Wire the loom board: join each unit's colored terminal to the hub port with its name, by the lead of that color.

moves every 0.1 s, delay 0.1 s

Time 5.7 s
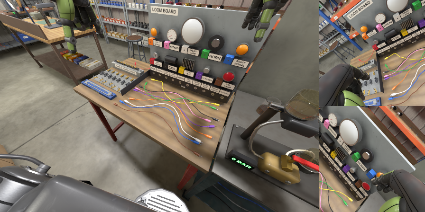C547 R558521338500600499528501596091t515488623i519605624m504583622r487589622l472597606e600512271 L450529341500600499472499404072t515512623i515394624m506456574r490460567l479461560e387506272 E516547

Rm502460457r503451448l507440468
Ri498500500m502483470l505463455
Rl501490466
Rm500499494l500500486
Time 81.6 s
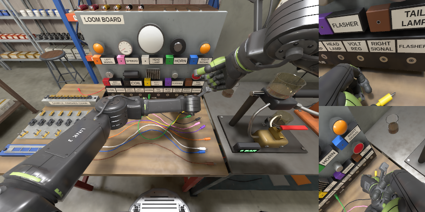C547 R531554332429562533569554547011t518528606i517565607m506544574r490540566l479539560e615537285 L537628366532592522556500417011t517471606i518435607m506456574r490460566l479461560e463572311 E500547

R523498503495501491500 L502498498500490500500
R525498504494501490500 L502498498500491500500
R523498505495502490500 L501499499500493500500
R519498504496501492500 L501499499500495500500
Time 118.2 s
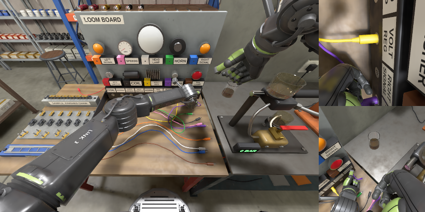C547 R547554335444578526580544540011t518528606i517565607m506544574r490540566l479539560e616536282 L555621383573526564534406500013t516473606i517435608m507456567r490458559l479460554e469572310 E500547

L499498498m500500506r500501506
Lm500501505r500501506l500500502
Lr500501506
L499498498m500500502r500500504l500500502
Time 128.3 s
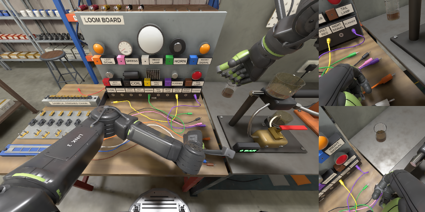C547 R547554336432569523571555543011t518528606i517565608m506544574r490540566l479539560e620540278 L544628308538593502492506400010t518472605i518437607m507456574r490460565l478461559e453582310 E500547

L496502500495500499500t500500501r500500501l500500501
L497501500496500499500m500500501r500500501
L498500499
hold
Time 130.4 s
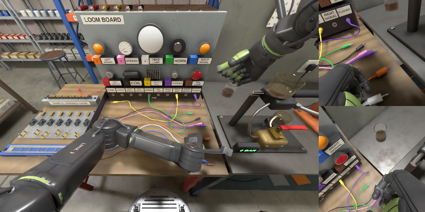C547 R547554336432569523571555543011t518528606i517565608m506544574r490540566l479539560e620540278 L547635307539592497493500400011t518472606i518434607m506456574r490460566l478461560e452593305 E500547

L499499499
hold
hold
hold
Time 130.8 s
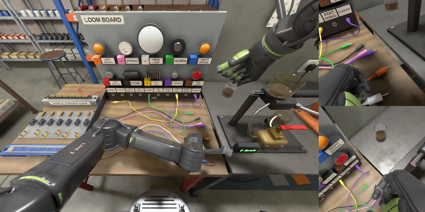C547 R547554336432569523571556543011t518528606i517565607m506544574r490540566l479539560e620540278 L547635307539592497493500400011t518472606i518434607m506456574r490460566l478461560e452593305 E500547

hold
hold
hold
Lt499495500i500505500
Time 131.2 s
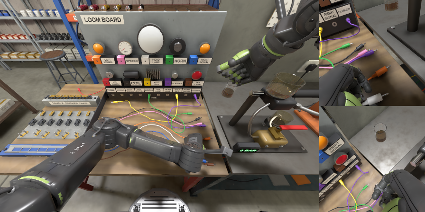C547 R547554336432569523571555543011t518528606i517565607m506544574r490540566l479539560e620540278 L547635307539592497493500400011t518471606i518434608m506456574r490460566l478461560e452593305 E500547

L499499500t500495500
hold
Li501505500
L499500499
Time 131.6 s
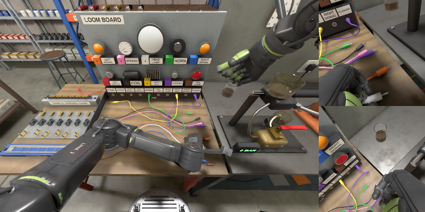C547 R547554336432569523571555543011t518528606i517565607m506544574r490540566l479539560e620540278 L547635308539592497493500400003t518467606i518440608m506456574r490460566l478461560e452593305 E500547

Lt500498500i501505500
Lt500502500i500501500
Lt500499499i500502499m500500499r500500499l501500499
Lt500497498i500504498m500500497r500500497l501500497
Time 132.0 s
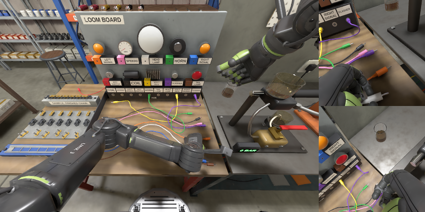C547 R547554336432569523571555543011t518528606i517565608m506544574r490540566l479539560e620540278 L547635308539592497493500400003t518467606i519442608m506456574r490460566l478461560e452593305 E500547

L499500499t500495497i500505497
L499500499i501504498m500500497r500500497l501500497
Lt500496499i501504499m500500497r500500497l501499497
Lt500499500i500502500m500500497r500500497
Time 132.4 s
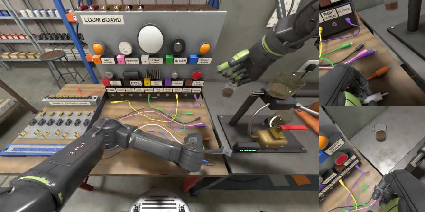C547 R547554336432569523571555543011t518528606i517565608m506544574r490540566l479539560e620540278 L547635308539592497493500400001t518466605i519443607m506456570r490460562l479461556e452593305 E500547

Lt500498500i500503500m500500497r500500497l500500498
Lt500497499i500504499m500500497r500499498l500499498
Li501504498m500500497r500499498
L499501499t500496498i501505498m500500497r500499498l500499498
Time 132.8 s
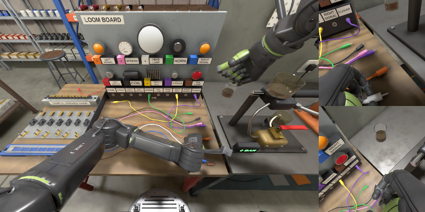C547 R547554336432569523571555543011t518528606i517565607m506544574r490540566l479539560e620540278 L547635308539592497493500400001t518466606i519443608m506456566r490460559l479459553e452593305 E500547

Lt500495498m500499498
Li501505498m500499498r500499498l500499498
L499499499t501493497i501507497m500499499l500499499
L499492500t501488494i502512494r499498499
L498483502t502486492i503513492
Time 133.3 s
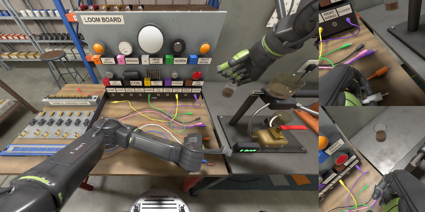C547 R547554336432569523571555543011t518528606i517565607m506544574r490540566l479539560e620540278 L547634308538592497493500400001t518465606i519444607m506455563r490458557l478458551e452592306 E500547

L495474506500499499500t501489495i502510495
L492471509499497498500t501493497i501506497m500500499r500499499
L490474512498492496500e494486507
L490480512497487494500e496485507
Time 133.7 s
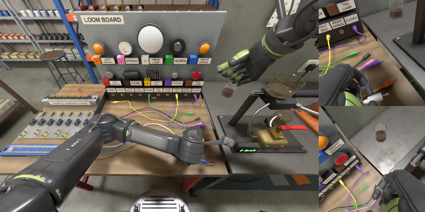C547 R547554336432569523571555543011t518528606i517565607m506544574r490540566l479539560e620540278 L544623312541591498499498400001t518465606i519444608m506455562r490457556l478458551e450587309 E500547

L489483513497484492500e495482508
L487486514497483492500e494485507
L486488516496483492500e492486506
L485490517496483492500e491488505
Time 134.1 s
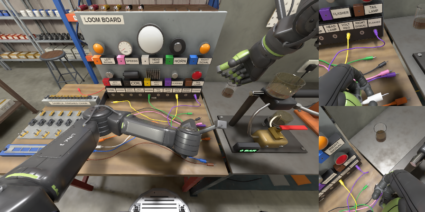C547 R547554336432569523571555543011t518528606i517565607m506544574r490540566l479539560e620540278 L540617319551586505523492403001t518465606i519444608m506455562r490457556l478458551e447580312 E500547

L484491517497483492500e491486505
L484493517497484493500e491491503
L484495518496484493500e490493502
L484497519496483492500e490493502
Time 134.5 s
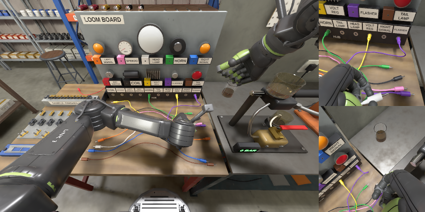C547 R547554336432569523571555543011t518528606i517565607m506544574r490540566l479539560e620540278 L533614327558580514544483412001t518465606i519444608m506455562r490457556l478458551e442576313 E500547

L483498519497483492500e490498500
L483500519497483492500e490504498
L484501518496484492500
L484503518496484493500e492501499
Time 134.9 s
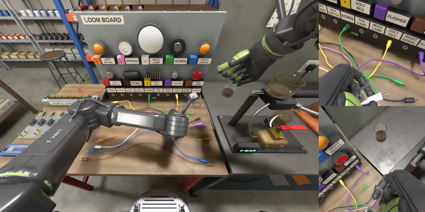C547 R547554336432569523571555543011t518528606i517565608m506544574r490540566l479539560e620540278 L527614336563574525562472427001t518465606i519444608m506455562r490457556l478458551e438577313 E500547

L485504518496483493500e494497501
L485504519497483492500e495499500
L486505519497483492500e496508497
L488506519497483492500e498511496
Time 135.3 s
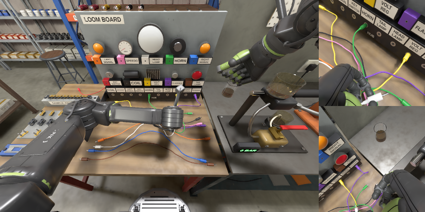C547 R547554335432569523571555543011t518528606i517565607m506544574r490540566l479539560e620540278 L521616345563568538575461446001t518465606i519444608m506455562r490457556l478458551e435577312 E500547

L489508519496483492500
L490507519496484492500
L491507519497484492500e502498501
L493507519497483492500e505496502
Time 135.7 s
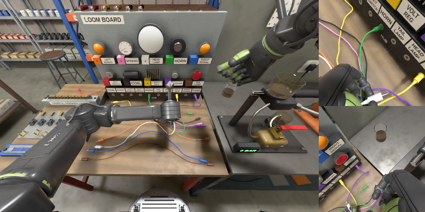C547 R547554335432569523571555543011t518528606i517565607m506544574r490540566l479539560e620540278 L517620354560563549580449468001t518465606i519444608m506455562r490457556l478458551e435580311 E500547

L494507519496483492500e508502500
L495507519496484492500
L496505519497484493500
L497505519497486494500
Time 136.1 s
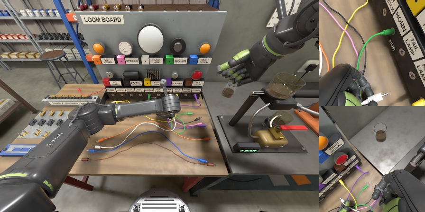C547 R547554335432569523571555543011t518528606i517565608m506544574r490540566l479539560e620540278 L515623364553560560579439491001t518465606i519444608m506455562r490457556l478458551e439581311 E500547

L498504521498491496500
L498504523499496498500
L499501520500499499500
L498500515i501507497
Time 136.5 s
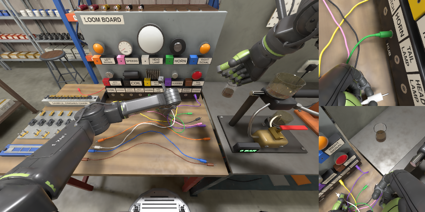C547 R547554335432569523571555543011t518528606i517565607m506544574r490540566l479539560e620540278 L514625374550559564577436500001t518465606i519444608m506455562r490457556l478458551e443581311 E500547

L499499507
hold
hold
hold
L498498500
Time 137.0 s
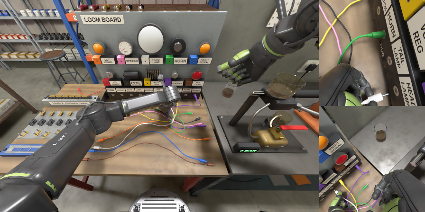C547 R547554335432569523571555543011t518528606i517565607m506544574r490540566l479539560e620540278 L514625375550559564577436499001t518465606i518444608m506455562r490457556l478458551e444581311 E500547

L498497502
L498497502
L499497502
L499496502
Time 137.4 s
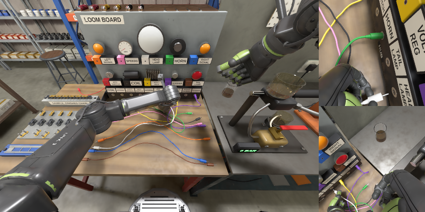C547 R547554335432569523571555543011t518528606i517565607m506544574r490540566l479539560e620540278 L514625376550559564577436500001t518465606i518444608m506455562r490457556l478458551e444580311 E500547

L499496502
L498496502
L498497503
L498498503
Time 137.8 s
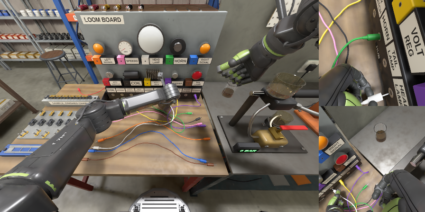C547 R547554335432569523571555543011t518528606i517565608m506544574r490540566l479539560e620540278 L514624378550559564577436499001t518465606i518444608m506455562r490457556l478458551e444579312 E500547

L499499503
L499497502
L497495501
L496495500
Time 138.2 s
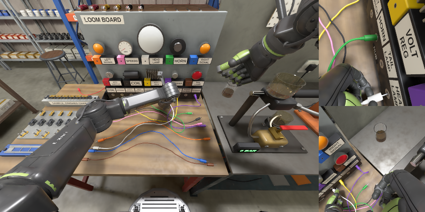C547 R547554335432569523571555543011t518528606i517565607m506544574r490540566l479539560e620540278 L514623379550559563577436499001t518465606i518444608m506455562r490457556l478458551e444579312 E500547

L496495500t501492496i502508495
L497495501t501490496i502510494
L498497502t501489495i503511493
Lt501487494i503513492
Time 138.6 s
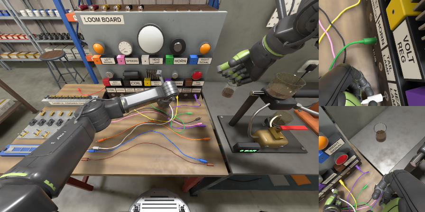C547 R547554335432569523571555543011t518528606i517565608m506544574r490540566l479539560e620540278 L512622380550559563577436500001t518465606i521443609m506455562r490457556l478458551e444578312 E500547

Lt502486492i501515490
Lt503484491
L500499499t503486492i503514491
L499499499t501491495i502510494
